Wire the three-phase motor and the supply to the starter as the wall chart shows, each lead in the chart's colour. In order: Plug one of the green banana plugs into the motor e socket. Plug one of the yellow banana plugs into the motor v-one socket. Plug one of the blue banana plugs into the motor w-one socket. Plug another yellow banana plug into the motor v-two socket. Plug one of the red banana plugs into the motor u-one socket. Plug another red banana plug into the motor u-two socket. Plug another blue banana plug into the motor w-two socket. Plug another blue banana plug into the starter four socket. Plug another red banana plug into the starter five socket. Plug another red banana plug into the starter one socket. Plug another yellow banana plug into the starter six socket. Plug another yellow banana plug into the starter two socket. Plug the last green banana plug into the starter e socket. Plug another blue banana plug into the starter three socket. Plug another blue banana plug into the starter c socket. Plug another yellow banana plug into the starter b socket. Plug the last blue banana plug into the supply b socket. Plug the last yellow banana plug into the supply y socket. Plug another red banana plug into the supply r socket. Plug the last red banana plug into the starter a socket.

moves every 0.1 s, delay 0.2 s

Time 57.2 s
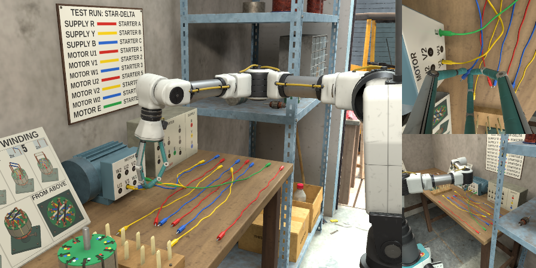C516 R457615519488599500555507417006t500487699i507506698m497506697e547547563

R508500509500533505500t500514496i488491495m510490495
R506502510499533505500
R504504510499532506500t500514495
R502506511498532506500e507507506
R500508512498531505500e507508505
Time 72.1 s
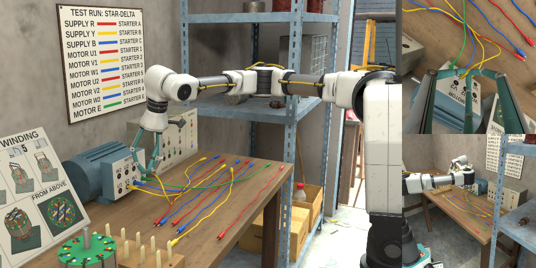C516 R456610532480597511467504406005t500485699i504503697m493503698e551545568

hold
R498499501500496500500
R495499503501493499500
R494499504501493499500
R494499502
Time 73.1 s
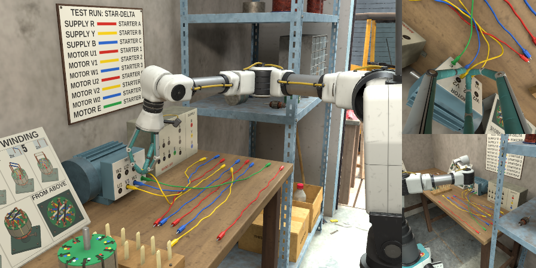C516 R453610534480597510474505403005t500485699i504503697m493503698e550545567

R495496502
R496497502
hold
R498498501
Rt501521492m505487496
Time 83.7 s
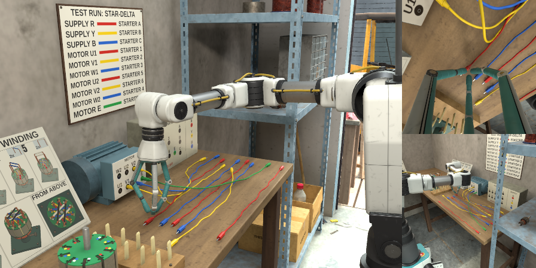C516 R464626498496600491595501470011t500487698i510506698m490506698e542552557

R500513498t500496502i505503503m495503503
R501508498i503502501
R501505498t500498501i505502501m495502501
Ri503501501m502498500
Rm505497500
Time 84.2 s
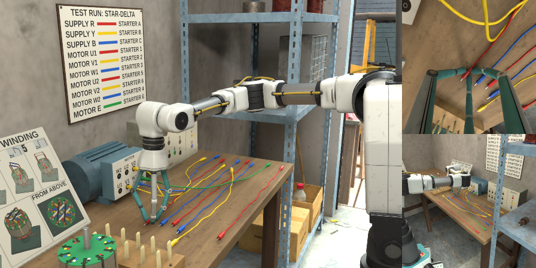C516 R463632497495599491595502468014t500485699i510506698m488507700e542555557

hold
Rt500504499i498498500m504497498
Rt500512496i488493496m512493494
Rt500519493i480488491m520488490
Rt500519493i480488491m518488491
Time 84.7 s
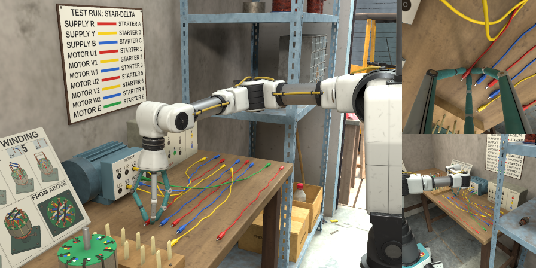C516 R463632497495599491595502468012t500485699i510506698m491506699e542555557

Ri482487491m513488493
Rm512487494
Ri483486492
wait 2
R502499499i484485491m511486494
R502494499
R501486499
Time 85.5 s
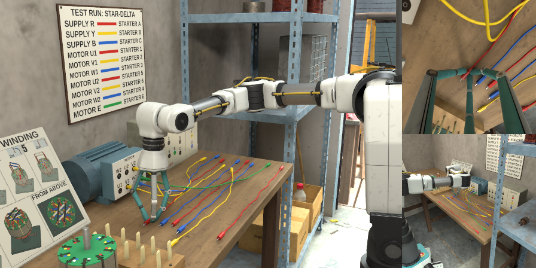C516 R463632497494599491595502468006t500487698i506505697m496505697e542555557

R500477500500501500500t500516495i488487493m508488496
R499471502501509500500t501513496i491489495m504491498
R499469504501517500500t501515495m503491497
R498471506502525500500i492489495
R498475507502530501500
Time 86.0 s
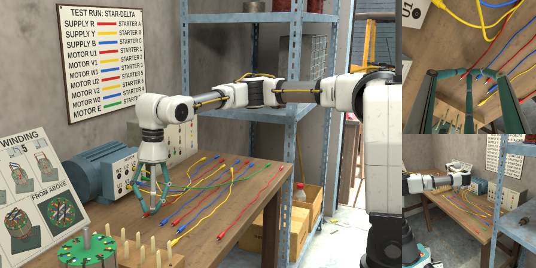C516 R463625498494600492593502463006t500486699i506505697m495504698e542552557

R498481507502532502500e501489502
R497485507502533503500t501516494i492488495m503491498e502490502
R496488507502532503500
R496492507501532503500
R495495508501532504500t501516494m502490498
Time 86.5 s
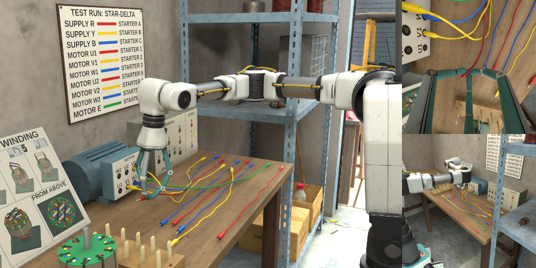C516 R461616502490599498567506426006t500486699i506505697m494504698e542547559

R495496509500533504500
R495498509500533505500
R494500509499533505500
R493503510499532506500e500504501
R491504511499532506500t501517494i492487495m501491498e500504500
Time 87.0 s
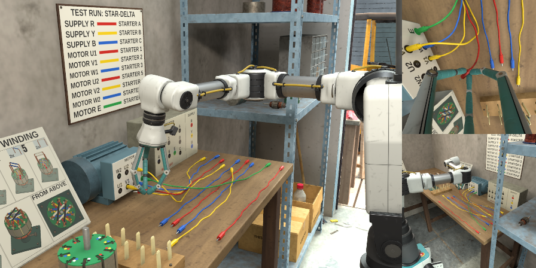C516 R459614506484599505525508403006t500486698i506505697m494504698e543546559

R488507512498531506500
R486509513498529505500
R485511513497523504500
R484511512498517503500
R484511510
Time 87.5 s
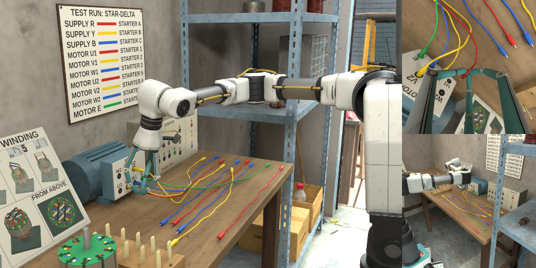C516 R453617512480597510478506403006t500486698i506505697m494504698e543549559

R485510508500504501500
R490506505
hold
R500499500500500501500
hold
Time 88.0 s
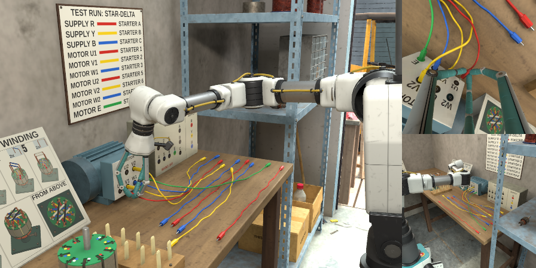C516 R447622516480597511467504406006t500486698i506505697m494504698e541552556

hold
hold
R497499501501499499500
R494499503501497499500
R492499504
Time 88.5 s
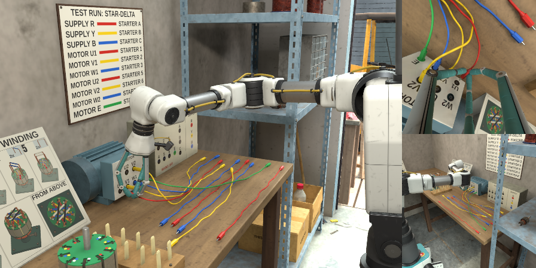C516 R447622516479597511467503406006t500486698i506505697m494504698e541552556

R493498503
R495498502
R496497501
R496497501
R496496501
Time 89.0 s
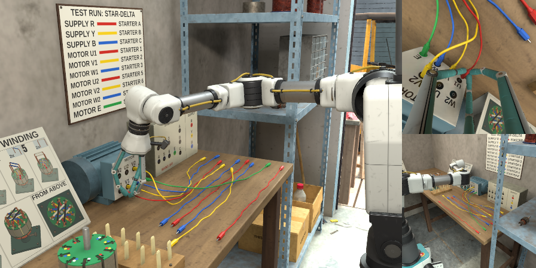C516 R444622518480597511470504405006t500486698i506505697m494504698e540552555

R495496502
R495497503t501518493i489485493m503489497
R496497502t501520493i487484492m505488497
R497498501t501522491i485482490m507486495
Rt501520493
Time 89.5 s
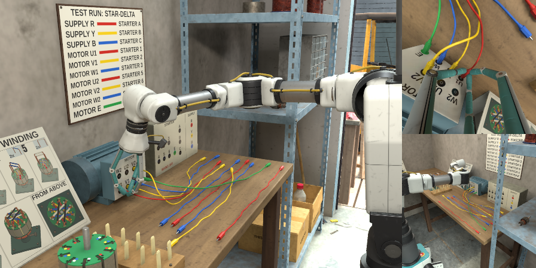C516 R443621519480597511470504405006t500486698i507505697m494504698e539552554

Rt501519493m506486496
Rt501519493m505487496
hold
Rt501520493m504487496
Rt501515495i488488494m504492498
